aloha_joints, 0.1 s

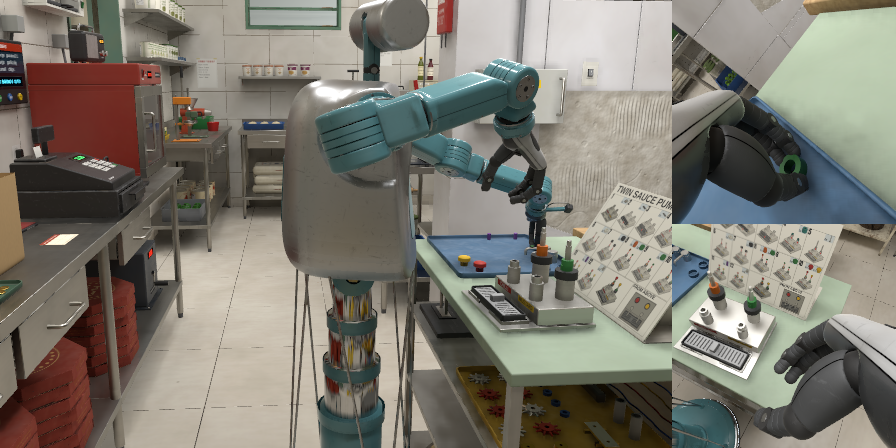R joints 96 107 -73 134 -63 77 -145, 258 -323 334, -35 43 -83, 94 13 -33, 40, tips 15 19 125, 21 74 125, 4 74 125. L joints 64 22 -63 28 25 -71 95, 596 440 19, 0 0 -100, -19 -98 0, 18, tips 15 -30 125, 24 -62 126, 6 -63 125. Torso joints 404. Base. Camera -53 -1414 529, 1 97 -23, 100 -1 0
[1.110, 0.383, -1.100, 0.486, 0.437, -1.248, 1.661, 0.18, 0.015, -0.030, 0.125, 0.024, -0.062, 0.126, 0.006, -0.063, 0.125, 1.678, 1.871, -1.278, 2.341, -1.097, 1.345, -2.537, 0.42, 0.015, 0.019, 0.125, 0.021, 0.074, 0.125, 0.004, 0.074, 0.125, 0.404, 0.000, 0.000, 0.000]

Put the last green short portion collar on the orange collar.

[1.110, 0.380, -1.101, 0.479, 0.436, -1.244, 1.661, 0.03, 0.016, -0.040, 0.122, 0.023, -0.057, 0.124, 0.006, -0.059, 0.124, 1.678, 1.870, -1.278, 2.341, -1.097, 1.345, -2.536, 0.42, 0.015, 0.019, 0.125, 0.021, 0.074, 0.125, 0.004, 0.074, 0.124, 0.404, 0.000, 0.000, 0.000]
